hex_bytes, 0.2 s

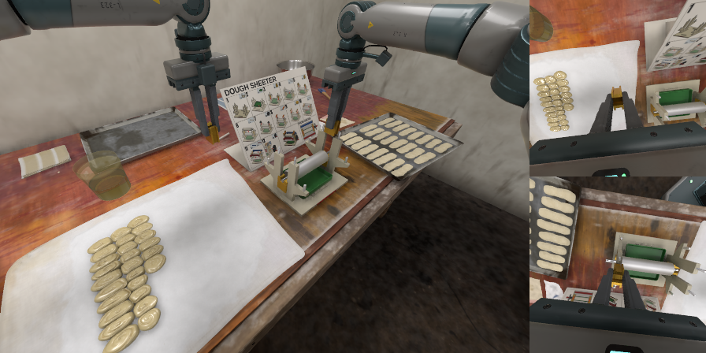R 216 317 600, 0 100 0, -77 0 -64, 21. L -142 276 490, 0 100 0, 75 0 66, 21. Base. Head 0 42. Camera 516, 0 67 74, 100 0 0

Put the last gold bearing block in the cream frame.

7FD7FF851800800800FFF800800800800800800FF7800800800800800
